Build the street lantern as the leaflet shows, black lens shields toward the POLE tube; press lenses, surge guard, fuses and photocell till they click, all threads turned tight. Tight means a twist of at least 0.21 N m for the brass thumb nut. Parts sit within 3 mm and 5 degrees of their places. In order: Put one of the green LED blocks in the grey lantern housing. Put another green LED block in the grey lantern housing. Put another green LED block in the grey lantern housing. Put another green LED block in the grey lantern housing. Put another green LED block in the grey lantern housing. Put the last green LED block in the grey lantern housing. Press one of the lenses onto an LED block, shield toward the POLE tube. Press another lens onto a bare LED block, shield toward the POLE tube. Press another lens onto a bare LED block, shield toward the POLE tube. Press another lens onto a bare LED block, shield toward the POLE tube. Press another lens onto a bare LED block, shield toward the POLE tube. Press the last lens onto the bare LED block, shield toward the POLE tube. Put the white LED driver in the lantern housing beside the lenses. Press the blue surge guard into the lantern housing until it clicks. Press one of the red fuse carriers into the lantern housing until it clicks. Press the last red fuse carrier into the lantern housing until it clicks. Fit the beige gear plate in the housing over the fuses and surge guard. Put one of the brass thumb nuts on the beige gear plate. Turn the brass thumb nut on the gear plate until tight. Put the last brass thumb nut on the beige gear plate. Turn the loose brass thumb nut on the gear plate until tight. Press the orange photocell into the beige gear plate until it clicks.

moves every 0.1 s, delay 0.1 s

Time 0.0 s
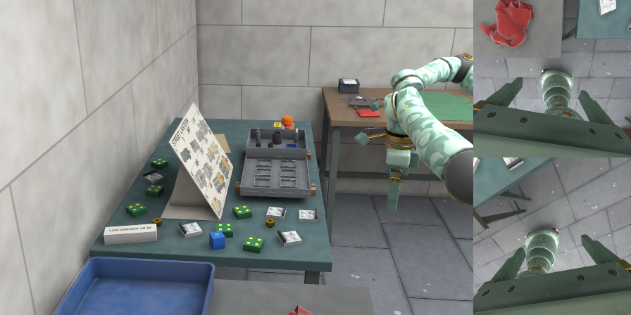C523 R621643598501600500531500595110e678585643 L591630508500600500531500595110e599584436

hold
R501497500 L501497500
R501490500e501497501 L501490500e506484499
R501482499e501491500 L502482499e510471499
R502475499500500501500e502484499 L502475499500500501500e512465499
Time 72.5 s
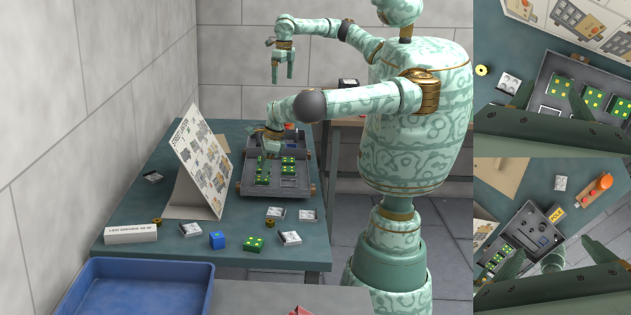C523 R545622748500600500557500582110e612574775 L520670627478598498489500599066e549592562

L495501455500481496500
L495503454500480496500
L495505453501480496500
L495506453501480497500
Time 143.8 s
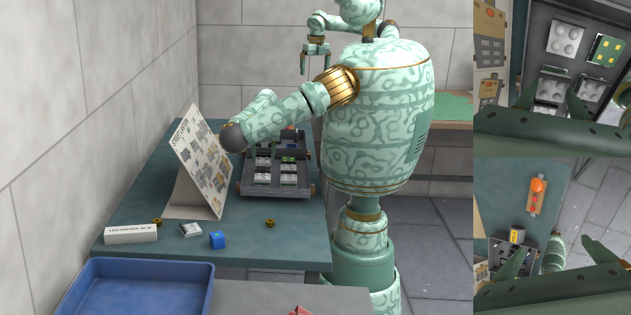C523 R583622781500600500590500543110e654575771 L523674657500600500600500493055e499626589

hold
L500500499
hold
hold
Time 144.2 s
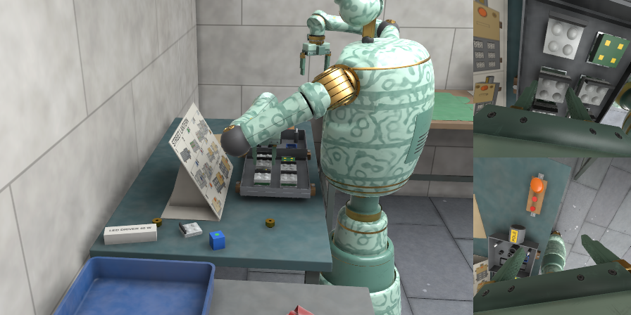C523 R583622781500600500591500543110e654575771 L523675657500600500600500492055e499627589

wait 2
Re500496500 L499502501e504499499
L498504501
L499505501
L501506500
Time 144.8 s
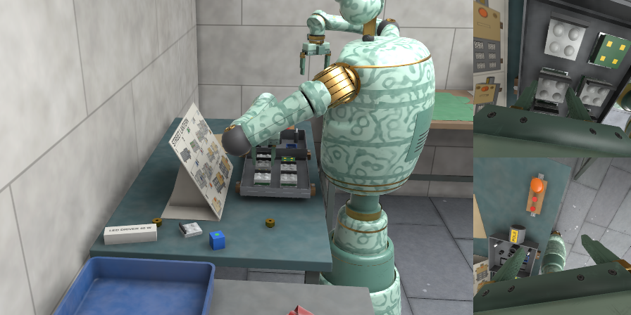C523 R583622781500600500591500543110e654574771 L522676657500600500600500492055e501627588

L500506500
L500508500
L500509500
L500512500
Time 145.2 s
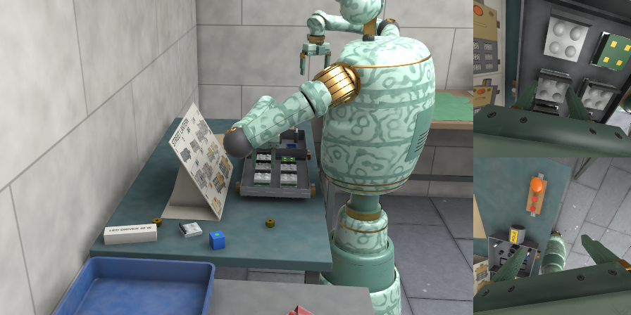C523 R583622781500600500590500543110e654574771 L522678657500600500600500492055e501628588

L500513499
L500511499500500500500
L500506499
L500502499
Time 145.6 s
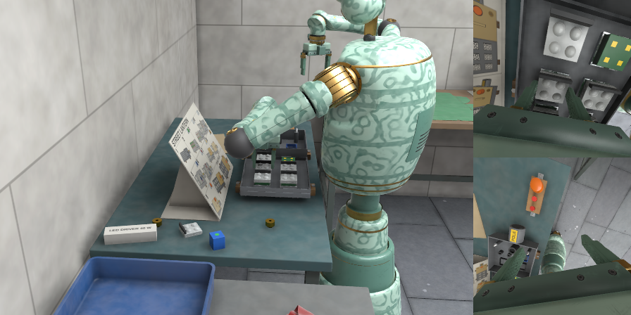C523 R583622781500600500590500543110e654574771 L522678657500600501600500492055e501628588

L500499499
L500497499
hold
hold
L500497500500500500515
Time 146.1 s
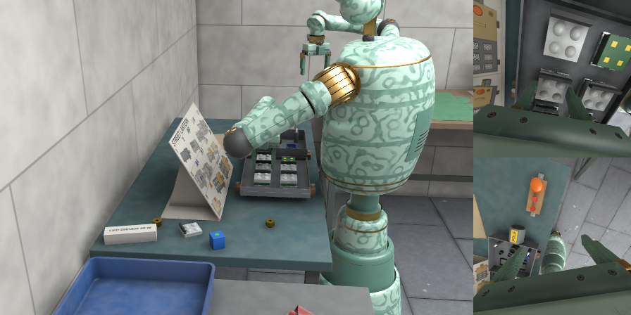C523 R583622781500600500591500543110e654574771 L522678657500600500600500492055e501628588

hold
L500497499
L500499499
L500497500
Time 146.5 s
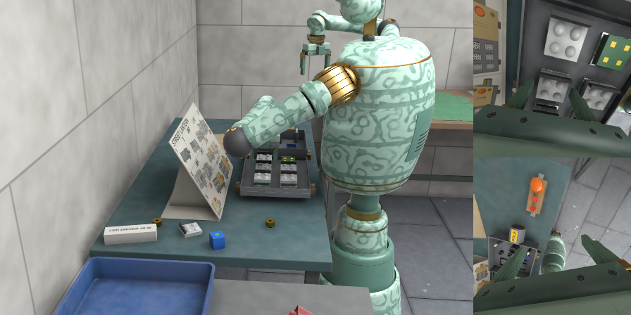C523 R583622781500600500590500543110e654574771 L522678657500600501600500492070e501627588

L500486500
L498474498500499500516
L488465490500497500500
L478463481499495500500
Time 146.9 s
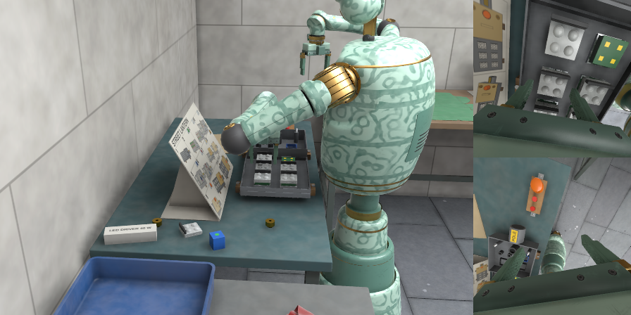C523 R583622781500600500590500543110e654574771 L522670657500600501600500493086e498621587

L470464474499494500500e493471469
L466466469500493500500e499474463
L465469467500493500500
L465471465499493500500
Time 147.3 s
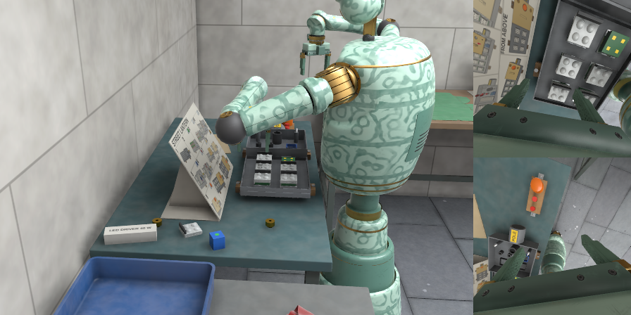C523 R583622781500600500590500543110e654574771 L509656646500600501600500502086e496609573

L464473463499493500500
L464475461499493500500
L466479460500494500500
L467481458500493500500
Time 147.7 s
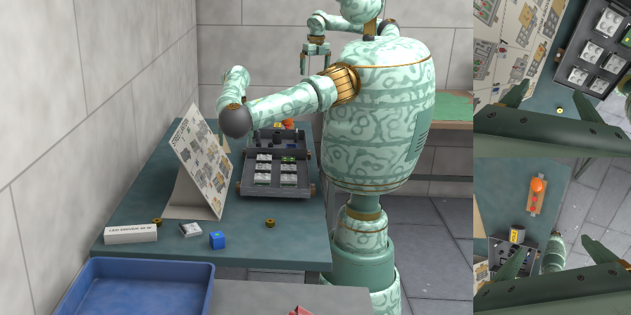C523 R583622781500600500590500543110e654574771 L494645630500600500599500512086e501599557

L468483456499493500500
L469486455499493501500
L469490453499493501500
L470494451500492500500
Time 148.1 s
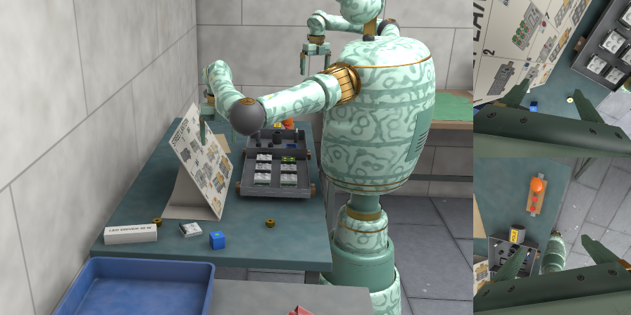C523 R583622781500600500590500543110e654574771 L481638612500600500598500522086e510592544

L473501450500492500500
L475509449499492500500
L478519453499493501500
L481529457500494501500
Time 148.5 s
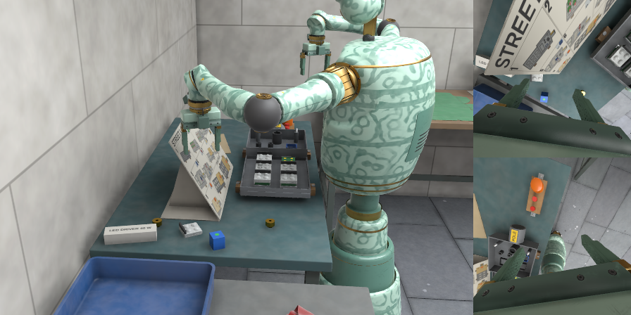C523 R583622781500600500590500543110e654574771 L470640591500600500595499532086e519587536

L485540464500494501500
L489548472500495500500
L494553483500496500500
L497556491
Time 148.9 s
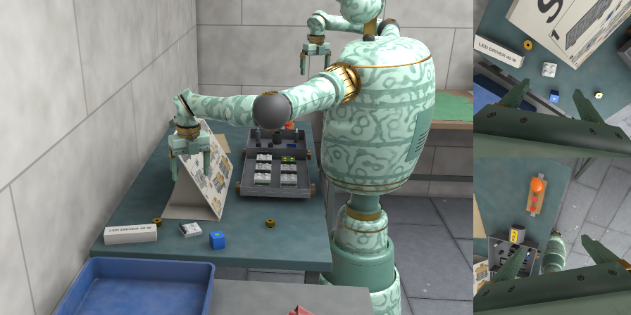C523 R583622781500600500591500543110e654574771 L464657577500600500592499540086e520587534

L500554497
L501552500
L501541501
L501529501
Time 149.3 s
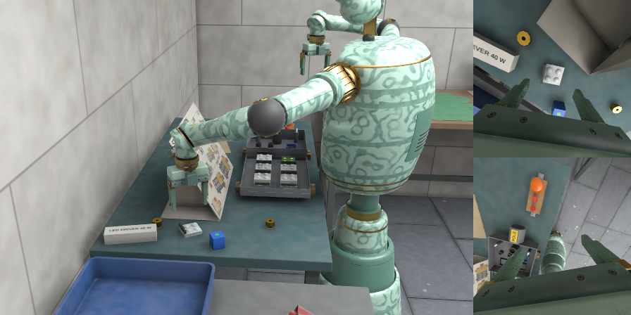C523 R583622781500600500590500543110e654574771 L464679575500600500591500540086e517593537

L501514501
hold
hold
hold
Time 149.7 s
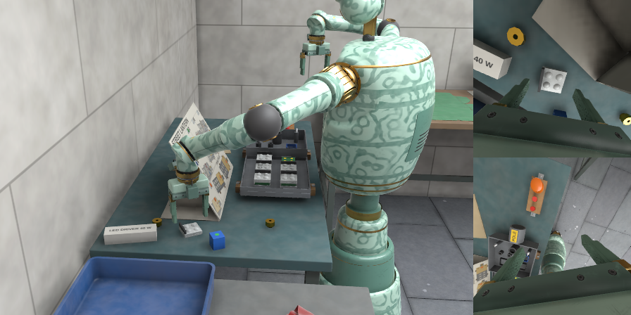C523 R583622781500600500590500543110e654574771 L464684575500600500591500540086e516595538

hold
L500508500500499500500
L501517500
L501520499
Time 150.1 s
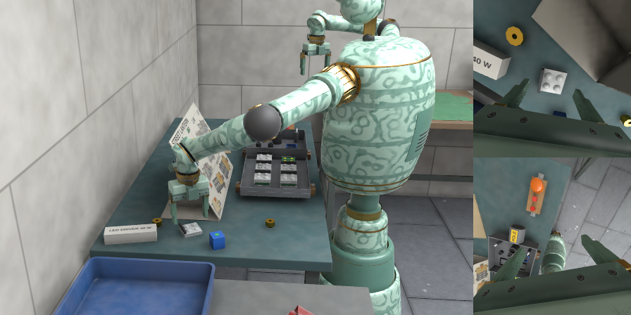C523 R583622781500600500590500543110e654574771 L464687575500600500591500541086e515596539

L501518499
L500514500
L500509500
L500504500
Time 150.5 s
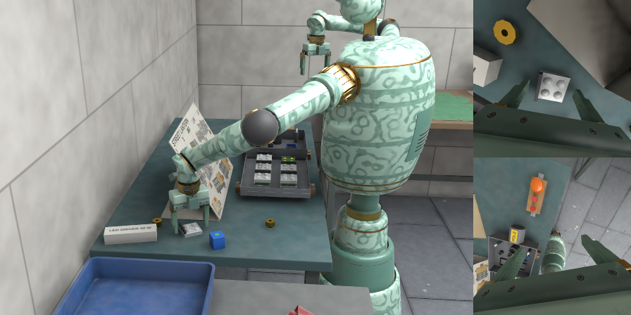C523 R583622781500600500590500543110e654574771 L464694575500600500591500541086e514599540

L501502500
L501500500
L501499500500500500460
L500499500500500500460
